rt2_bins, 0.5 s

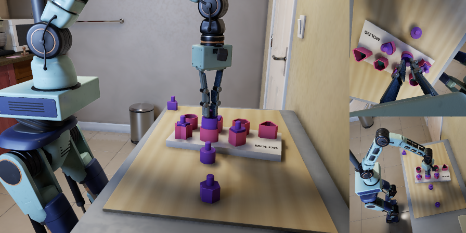R 526 -21 986, 0 0 -100, -79 -62 0, 14. Base. Camera 592 -857 1251, -19 93 -33, 98 20 -1

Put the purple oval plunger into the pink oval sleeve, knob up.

0 128 128 110 128 128 128 254 128 128 128
